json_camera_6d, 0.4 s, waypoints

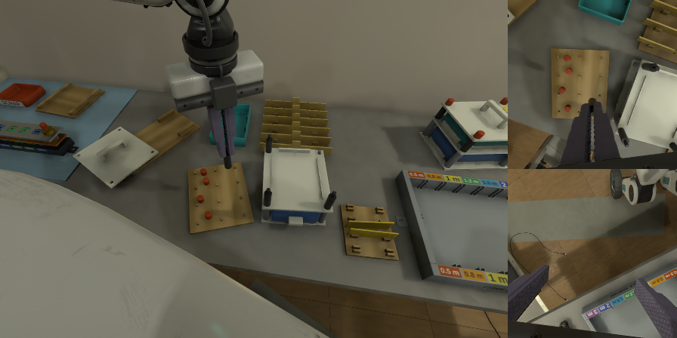R 497 212 185, 0 62 78, -69 -56 45, 128. L -54 -40 449, 0 62 78, 93 -29 23, 6. Base. Head 29 52. Camera 495, 0 -62 -78
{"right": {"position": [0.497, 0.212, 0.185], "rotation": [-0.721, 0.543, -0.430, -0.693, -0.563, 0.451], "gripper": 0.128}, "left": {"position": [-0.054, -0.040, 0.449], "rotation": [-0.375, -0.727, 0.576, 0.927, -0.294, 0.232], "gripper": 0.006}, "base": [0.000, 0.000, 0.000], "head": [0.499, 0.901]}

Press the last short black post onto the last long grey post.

{"right": {"position": [0.498, 0.212, 0.185], "rotation": [-0.717, 0.550, -0.430, -0.698, -0.561, 0.446], "gripper": 0.128}, "left": {"position": [0.044, -0.086, 0.449], "rotation": [-0.369, -0.729, 0.576, 0.930, -0.287, 0.231], "gripper": 0.000}, "base": [0.000, 0.000, 0.000], "head": [0.500, 0.901]}
